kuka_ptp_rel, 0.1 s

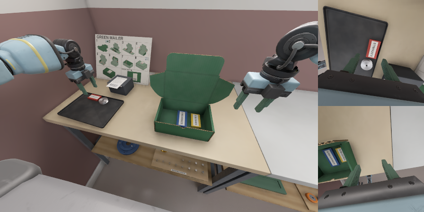R joints 142 43 -104 95 -74 91 -130, 534 -243 161, 1 -1 -100, -1 -100 1, 62. L joints 134 51 -114 57 -75 85 -92, 604 498 82, 0 -1 -100, 99 -11 0, 63. Torso joints 381. Base. Head 12 45. Camera 204 17 435, 69 15 -71, 21 -98 0

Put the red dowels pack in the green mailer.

R: PTP_REL {A1 0.01, A2 0.05, A3 0.00, A4 0.03, A5 0.00, A6 0.00, A7 -0.01}
L: PTP_REL {A1 0.00, A2 -0.03, A3 0.07, A4 -0.19, A5 0.19, A6 0.23, A7 0.03}
